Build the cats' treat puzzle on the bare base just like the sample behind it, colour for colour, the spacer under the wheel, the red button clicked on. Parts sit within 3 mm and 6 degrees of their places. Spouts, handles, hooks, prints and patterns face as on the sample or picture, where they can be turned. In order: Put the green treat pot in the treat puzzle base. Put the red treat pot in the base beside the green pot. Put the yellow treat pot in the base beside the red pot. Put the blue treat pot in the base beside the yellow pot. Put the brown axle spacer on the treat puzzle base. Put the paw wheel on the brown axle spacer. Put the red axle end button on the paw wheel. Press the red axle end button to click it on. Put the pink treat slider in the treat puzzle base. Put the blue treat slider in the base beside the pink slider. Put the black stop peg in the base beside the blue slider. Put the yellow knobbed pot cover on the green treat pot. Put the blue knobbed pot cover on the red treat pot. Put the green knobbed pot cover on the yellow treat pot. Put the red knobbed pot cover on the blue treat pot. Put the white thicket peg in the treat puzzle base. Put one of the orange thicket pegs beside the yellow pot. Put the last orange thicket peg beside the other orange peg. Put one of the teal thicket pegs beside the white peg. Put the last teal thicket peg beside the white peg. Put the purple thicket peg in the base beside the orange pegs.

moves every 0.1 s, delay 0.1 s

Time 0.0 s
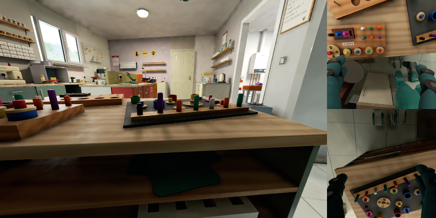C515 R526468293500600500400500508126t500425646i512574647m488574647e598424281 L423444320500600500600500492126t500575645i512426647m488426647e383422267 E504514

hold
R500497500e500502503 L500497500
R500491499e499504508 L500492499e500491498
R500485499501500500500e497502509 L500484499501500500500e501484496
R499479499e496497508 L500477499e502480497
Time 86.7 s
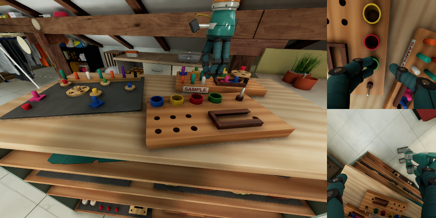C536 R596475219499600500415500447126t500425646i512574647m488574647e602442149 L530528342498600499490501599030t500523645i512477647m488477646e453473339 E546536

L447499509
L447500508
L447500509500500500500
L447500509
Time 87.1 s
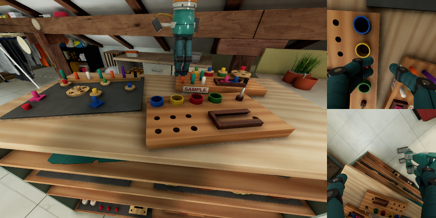C536 R596475219499600500415500447126t500425646i512574647m488574647e602442149 L507528346498600499490501599030t500523645i512477647m488477646e430468338 E546536

L447500509
L447501509
L448500509
L447500509
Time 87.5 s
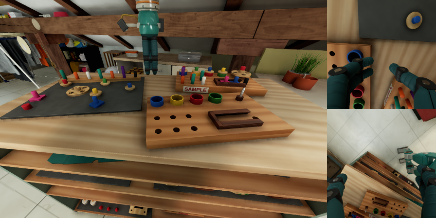C536 R596475219499600500415500447126t500425646i512574647m488574647e602442149 L487528349499600499489501599030t500523645i512477647m488477646e414461333 E546536

L447500509
L447500509
L448500509
L447500509
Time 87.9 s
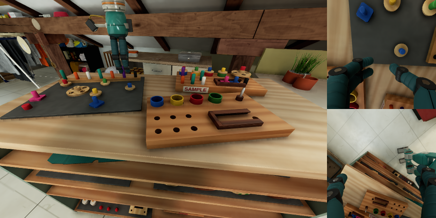C536 R596475219499600500415500447126t500425646i512574647m488574647e602442149 L460528354499600499489501599030t500524645i512477647m488477646e397442320 E546536

L447501509500500499500
L447502509
L448504509
L451506509
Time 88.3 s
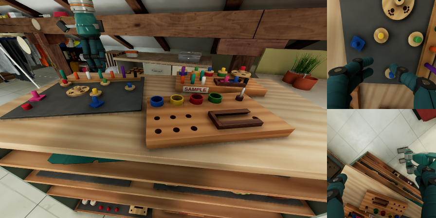C536 R596475219499600500415500447126t500425646i512574647m488574647e602442149 L437529358501600499489501599030t500524645i512477647m488477646e393430310 E546536

L453508509e495495491
L457511508500500500500
L460516507
L464522506
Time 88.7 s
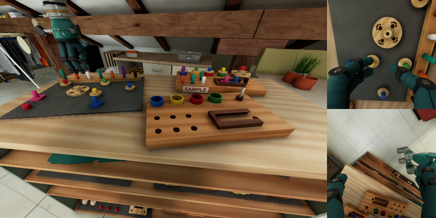C536 R596475219499600500415500447126t500425646i512574647m488574647e602442149 L417533362501600499489501599030t500524645i512477647m488477646e392429308 E546536

L470527505
L482525503
L492520502
L498511501
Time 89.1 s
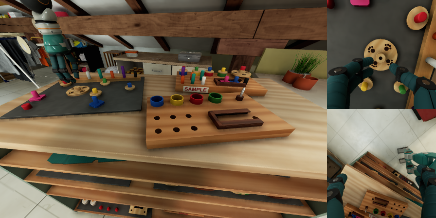C536 R596475219500600500415500447126t500425646i512574647m488574647e602442149 L407543364501600499489501599030t500524645i512477647m488477646e392433310 E546536

hold
hold
hold
L500506499
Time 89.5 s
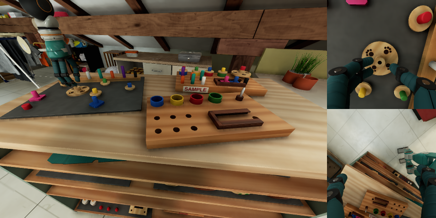C536 R596475219500600500415500447126t500425646i512574647m488574647e602442149 L406545364501600499489501599030t500524645i512477647m488477646e392434312 E546536

L500512499t500496500i500505500m500504500
L500513499t500495500
L500511500i500506500m500504500
L500506500t500495500i500506500m500504500
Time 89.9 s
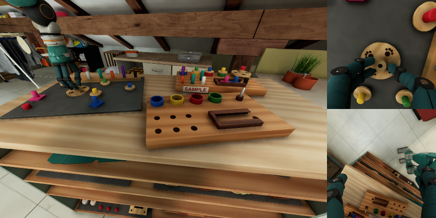C536 R596475219500600500415500447126t500425646i512574647m488574647e602442149 L406550364501600499489501599022t500519645i512481647m488480646e392437313 E546536

Lt500495500i500506500m500504500
Li500506500m500504500
L500499500t500501500i500501499m500504500
L501493500t500497499i500503499m500501500
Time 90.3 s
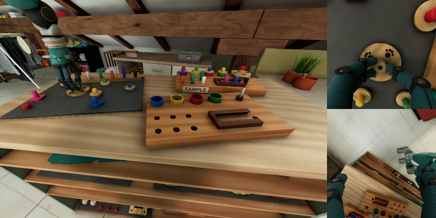C536 R596475219500600500415500447126t500425646i512574647m488574647e602442149 L406551364500600500489501599016t500517646i512485648m488484647e392437314 E546536

L505485499t500492497i500507497m500504498
L518478497t500486494i500510496m500506497
L532475494500499500500t500488495m500507497
L543479492500496500500
